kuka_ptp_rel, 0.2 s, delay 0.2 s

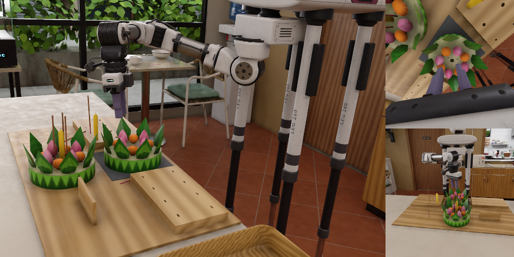R joints 53 103 -83 102 -69 94 89, 713 15 165, -9 7 -99, -62 -79 0, 28. Torso joints 629. Base. Camera 1108 1036 517, -50 -79 -34, -85 52 6

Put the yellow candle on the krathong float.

PTP_REL {A1 0.38, A2 2.21, A3 -3.30, A4 -4.48, A5 0.65, A6 1.60, A7 -23.28}
